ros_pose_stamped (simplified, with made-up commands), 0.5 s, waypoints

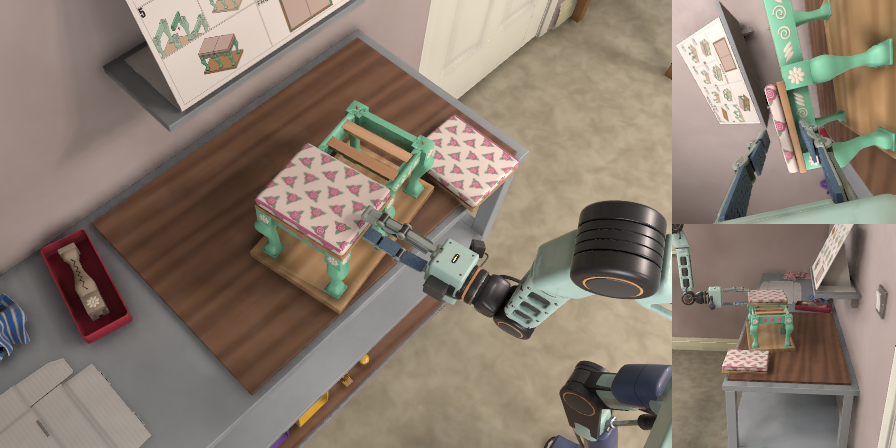R 640 82 985, 100 1 0, 0 -1 -100, 53. Base. Camera 373 614 1966, 28 -44 -85, -82 -57 2
pose: {position: {x: 0.6396, y: 0.0816, z: 0.9851}, orientation: {x: -0.505, y: 0.495, z: -0.499, w: 0.500}}
gripper: {position: 0.0528}
base: {forward: 0.0000, left: 0.0000, turn_left: 0.000}

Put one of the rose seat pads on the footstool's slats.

pose: {position: {x: 0.6223, y: 0.0838, z: 1.0047}, orientation: {x: -0.524, y: 0.516, z: -0.477, w: 0.481}}
base: {forward: 0.0002, left: 0.0000, turn_left: 0.000}
